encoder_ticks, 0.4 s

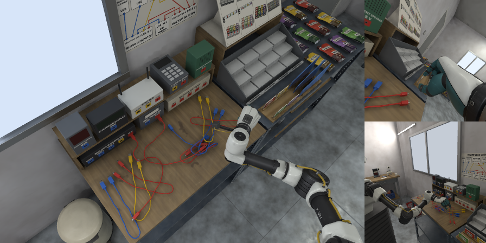R joints 3 54 91 -20 -98 93, 348 -692 978, -6 -60 -80, -12 -79 60, 14, tips 15 26 124, 15 67 126, 7 43 74, -10 40 66, -22 39 59. Torso joints 332. Base. Camera 435 8 1967, 14 -49 -86, -94 -35 5
2085,2661,3080,1818,937,3105,14,15,26,124,15,67,126,7,43,74,-10,40,66,-22,39,59,332,0,0,2048

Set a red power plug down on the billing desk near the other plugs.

2114,2674,3016,1961,977,2954,14,15,26,124,15,68,126,6,43,74,-10,40,66,-21,39,58,332,0,0,2048
